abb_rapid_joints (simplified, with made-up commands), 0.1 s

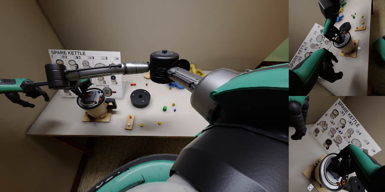R joints 77 14 -84 89 37 -91 88, 528 33 169, 1 -2 -100, 97 -25 1, 12, tips 15 27 125, 16 62 125, 7 45 70, -10 41 62, -22 40 56. L joints 68 46 -58 76 100 -77 -58, 545 202 197, 1 0 -100, -16 99 0, 22, tips 15 -21 124, 15 -73 125, 6 -43 74, -10 -40 66, -21 -39 60. Torso joints 317. Base. Head -32 48. Camera 91 -41 567, 52 -35 -77, -53 -85 3
T_ROB_R: MoveAbsJ [77.4,13.6,-84.3,89.3,36.7,-91.3,87.6], v10, fine, tool0;
T_ROB_R: g_MoveTo 11.5;
T_ROB_R: Set_thumb [15.1,27.3,124.6];
T_ROB_R: Set_index [16.0,62.4,125.3];
T_ROB_R: Set_middle [6.9,45.2,69.6];
T_ROB_R: Set_ring [-9.6,41.5,62.3];
T_ROB_R: Set_little [-21.8,40.5,55.9];
T_ROB_L: MoveAbsJ [67.6,46.0,-57.8,76.3,100.5,-77.5,-58.2], v10, fine, tool0;
T_ROB_L: g_MoveTo 22.0;
T_ROB_L: Set_thumb [14.8,-20.8,124.1];
T_ROB_L: Set_index [15.5,-72.5,125.2];
T_ROB_L: Set_middle [6.1,-43.1,74.3];
T_ROB_L: Set_ring [-9.7,-40.1,66.0];
T_ROB_L: Set_little [-21.1,-39.1,59.8];
Set_torso [316.6];
Set_base [0.0,0.0,0.0];
Set_head [-32.0,48.0];

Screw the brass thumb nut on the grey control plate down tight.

T_ROB_R: g_MoveTo 7.1;
T_ROB_R: Set_thumb [3.1,31.3,124.6];
T_ROB_R: Set_index [28.0,58.4,125.3];
T_ROB_R: Set_ring [-9.6,41.5,61.5];
T_ROB_R: Set_little [-21.6,40.5,56.0];
T_ROB_L: g_MoveTo 22.2;
T_ROB_L: Set_thumb [14.6,-20.9,124.1];
T_ROB_L: Set_index [15.4,-71.4,125.6];
T_ROB_L: Set_middle [6.1,-43.3,74.2];
T_ROB_L: Set_ring [-9.8,-40.1,65.1];
T_ROB_L: Set_little [-21.5,-39.7,59.3];
Set_base [0.1,0.0,0.0];
